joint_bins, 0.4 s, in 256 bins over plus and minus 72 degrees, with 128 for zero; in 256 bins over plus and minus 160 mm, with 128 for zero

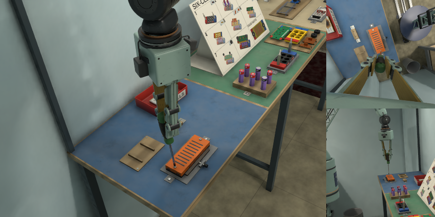R joints -11 32 127 1 20 128, 610 117 194, 0 0 -100, -89 46 0, 30. Torso joints 220. Base. Camera 186 601 771, 52 -58 -63, -78 -61 -8

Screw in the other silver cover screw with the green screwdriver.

128 128 127 130 130 74 0 128 128 128 128
